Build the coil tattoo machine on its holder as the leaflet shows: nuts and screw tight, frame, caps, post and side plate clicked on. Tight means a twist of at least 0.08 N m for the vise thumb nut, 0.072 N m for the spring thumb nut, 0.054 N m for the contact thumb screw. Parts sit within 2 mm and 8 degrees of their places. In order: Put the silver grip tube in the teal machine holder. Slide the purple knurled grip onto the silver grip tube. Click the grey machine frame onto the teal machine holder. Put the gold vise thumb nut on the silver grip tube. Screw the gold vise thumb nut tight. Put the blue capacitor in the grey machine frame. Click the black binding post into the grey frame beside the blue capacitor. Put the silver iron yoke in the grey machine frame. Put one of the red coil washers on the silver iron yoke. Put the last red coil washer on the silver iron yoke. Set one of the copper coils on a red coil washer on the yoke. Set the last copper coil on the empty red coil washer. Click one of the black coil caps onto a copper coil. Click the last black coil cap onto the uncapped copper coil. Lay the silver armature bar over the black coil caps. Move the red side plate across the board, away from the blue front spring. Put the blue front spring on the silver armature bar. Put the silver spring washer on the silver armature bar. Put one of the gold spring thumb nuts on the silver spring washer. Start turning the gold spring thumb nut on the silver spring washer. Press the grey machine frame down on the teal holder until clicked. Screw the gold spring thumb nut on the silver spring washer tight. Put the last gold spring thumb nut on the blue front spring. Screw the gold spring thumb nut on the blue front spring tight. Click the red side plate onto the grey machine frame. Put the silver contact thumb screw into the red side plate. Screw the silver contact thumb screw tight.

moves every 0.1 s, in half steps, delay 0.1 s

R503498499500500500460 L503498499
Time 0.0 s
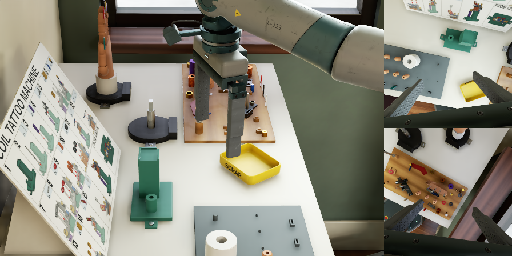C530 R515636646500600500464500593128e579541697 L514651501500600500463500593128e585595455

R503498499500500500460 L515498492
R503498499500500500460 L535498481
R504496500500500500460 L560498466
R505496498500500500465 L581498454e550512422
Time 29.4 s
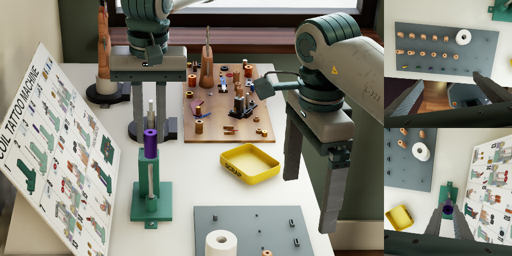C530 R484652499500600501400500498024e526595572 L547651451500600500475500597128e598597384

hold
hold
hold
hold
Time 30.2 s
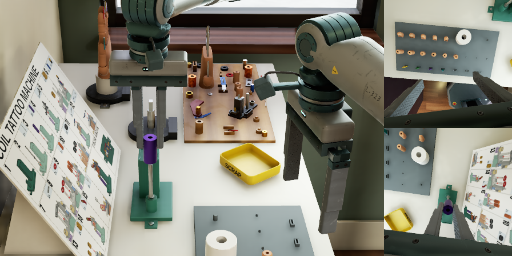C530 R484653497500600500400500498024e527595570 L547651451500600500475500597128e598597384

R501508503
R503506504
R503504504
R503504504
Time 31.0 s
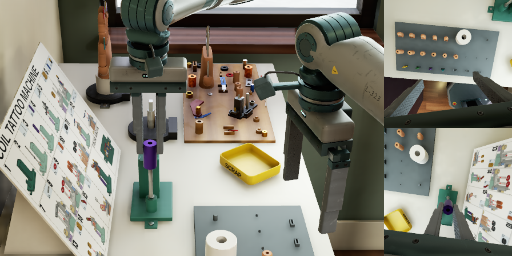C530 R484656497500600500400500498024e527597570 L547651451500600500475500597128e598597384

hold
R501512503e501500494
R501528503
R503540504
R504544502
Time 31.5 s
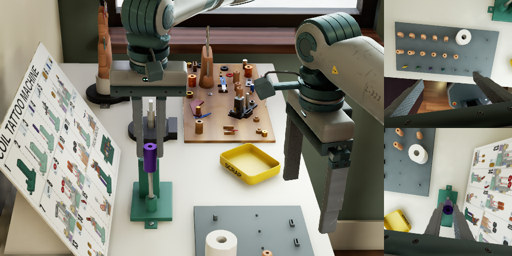C530 R484659497500600500400500498024e527597570 L547651451500600500475500597128e598597384

R504544502
R504544502
R503540504
R502538501
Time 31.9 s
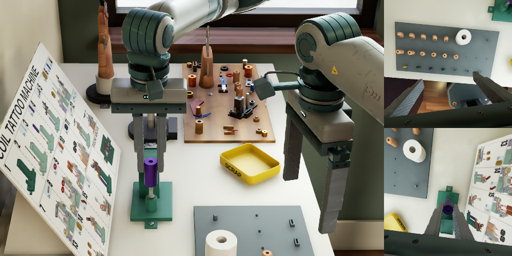C530 R484667497500600500400500499024e528601570 L547651451500600500475500597128e598597384

R501526503
R501516503
R501506503
R504504502
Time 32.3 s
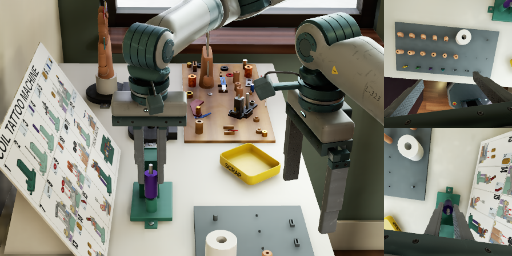C530 R484673497500600500400500498024e529604569 L547651451500600500475500597128e598597384

R504502502
hold
hold
R502500501501500498511
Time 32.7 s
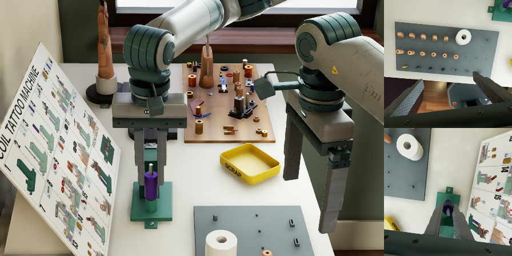C530 R484673497499600500400499499024e529605569 L547651451500600500475500597128e598597384

hold
hold
hold
R503486504
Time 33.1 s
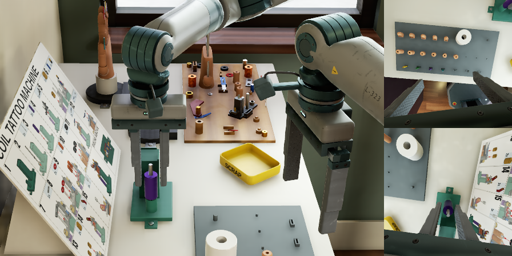C530 R484674496500600501400500498035e529605568 L547651451500600500475500597128e598597384

R503464504
R504444506
R507432514
R515438529500502500500
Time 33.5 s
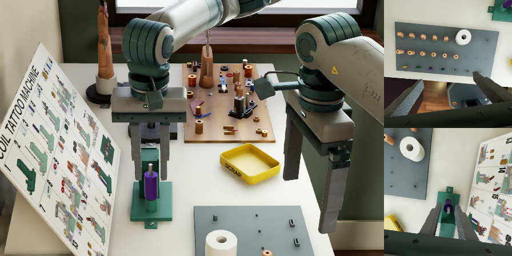C530 R484669497500600501400500499035e529603569 L547651451500600500475500597128e598597384

R525454545500506500500e491486553
R536474565498512499500e493498576
R545492587498518499500e500514599
R554506605499522497500
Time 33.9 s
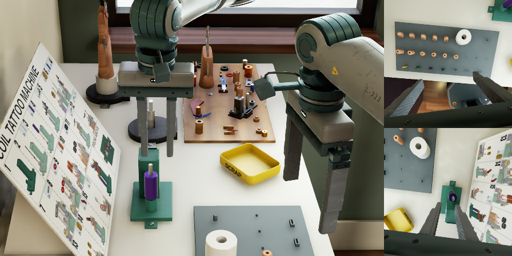C530 R487660503499600500400499502035e527600579 L547651451500600500475500597128e598597384

R559514614501524498500
R562516617501522498500
R564516618501522498500
R564514618501522498496
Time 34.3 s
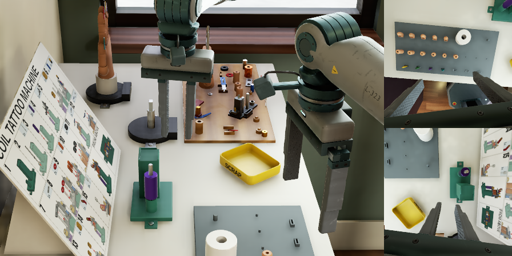C530 R497662522499600500401499515035e529605601 L547651451500600500475500597128e598597384

R563516616501522498500
R563516616501522498500
R563516616499522497500
R562516617499522497500
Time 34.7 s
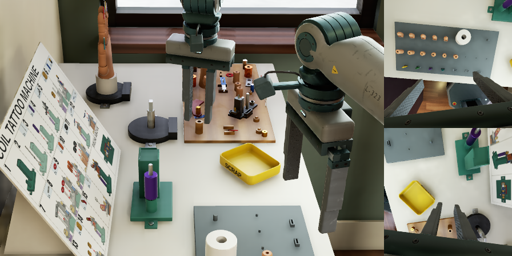C530 R508665543499600500404499528031e536608622 L547651451500600500475500597128e598597384

R562516617501522498500
R562514617501522498500
R563514616501522498500
R562514613501522498500e574474601
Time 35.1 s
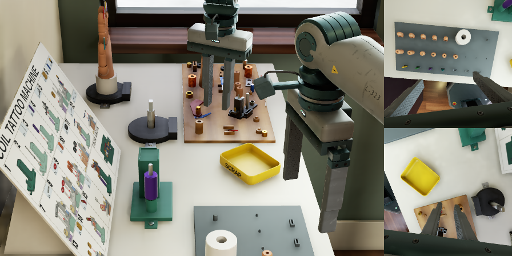C530 R518667564499600500409499541031e548608643 L547651451500600500475500597128e598597384

R561514610501522498500
R552510595501518498500
R542508575501514498500
R527504546501510498500
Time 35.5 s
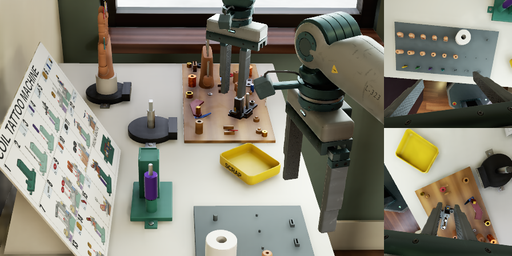C530 R528670583500600500415500553031e562603662 L547650451500600500475500597128e598597384

R514502522
R506500507
hold
hold
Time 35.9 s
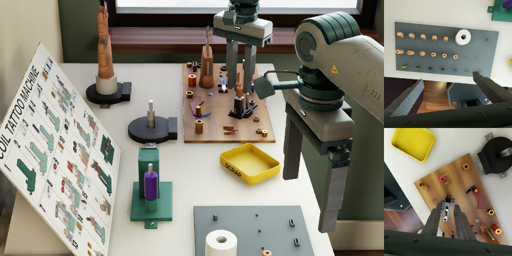C530 R532671589500600500418500557031e567601666 L547651451500600500475500597128e598597384

hold
hold
hold
R504498495
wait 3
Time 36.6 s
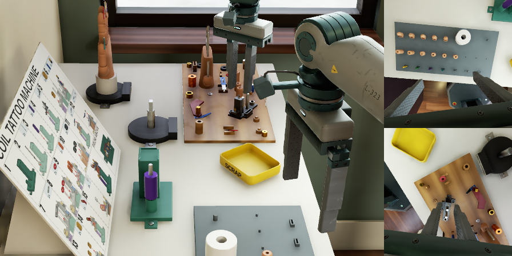C530 R532671589500600500418500557031e567601666 L547651451500600500475500597128e598597384

hold
R500508500
R500518500
R500530500
R500536500
